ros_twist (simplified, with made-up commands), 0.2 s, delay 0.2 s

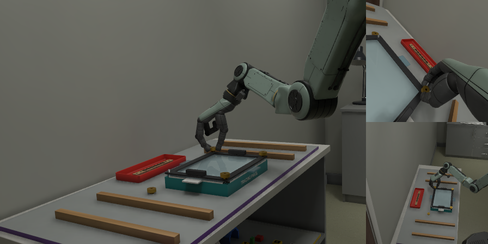R 491 -462 80, 0 0 -100, 100 -4 -1, 15, tips 19 38 148, 31 72 149, 8 73 149, -13 52 68. Base. Camera 274 880 370, 23 -96 -15, -97 -22 -6

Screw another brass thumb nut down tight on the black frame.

twist: {linear: {x: 0.001, y: -0.001, z: 0.002}, angular: {x: 0.01, y: -0.01, z: -1.28}}
gripper: {position: 0.001}
thumb: {thumb_x: 0.000, thumb_y: 0.000, thumb_z: 0.000}
index: {index_x: 0.000, index_y: 0.000, index_z: 0.000}
middle: {middle_x: 0.000, middle_y: 0.000, middle_z: 0.000}
ring: {ring_x: 0.000, ring_y: 0.000, ring_z: 0.000}
cmd_vel: {linear: {x: 0.000, y: 0.000}, angular: {z: 0.00}}
